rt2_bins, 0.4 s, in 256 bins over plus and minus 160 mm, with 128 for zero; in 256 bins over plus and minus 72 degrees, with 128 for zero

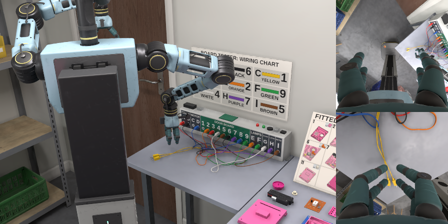R 270 -299 88, 0 0 -100, -100 -6 0, 17, tips 18 -16 131, 19 17 131, -19 17 131, -19 -17 131. L 411 -31 530, 0 0 -100, 0 -100 0, 112, tips 19 66 131, 19 -66 131, -19 -66 131, -19 66 131. Base. Camera -1314 -152 936, 91 -8 -40, -11 -99 -5

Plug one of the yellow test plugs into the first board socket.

0 121 170 126 128 128 176 216 128 128 128 128 128 128 128 128 128 128 128 128 128 128 128 128 128 128 0 128 128 128 128 128 128 128 128 128 128 128 128 128 128 128
